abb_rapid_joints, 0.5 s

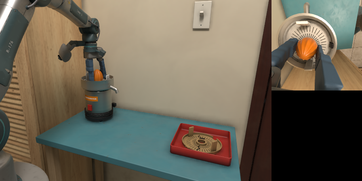R joints -1 30 80 0 69 -58, 637 8 212, 0 -1 -100, -86 51 0, 56. Torso joints 43. Camera -249 -461 439, 92 26 -28, 27 -96 0
MoveAbsJ [-0.8,30.4,80.4,-0.5,69.1,-58.5], vmax, fine, tool0;
g_MoveTo 56.3;
Set_torso [42.9];

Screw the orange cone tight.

MoveAbsJ [-1.8,31.7,78.3,-0.3,69.3,-24.0], vmax, fine, tool0;
g_MoveTo 66.4;
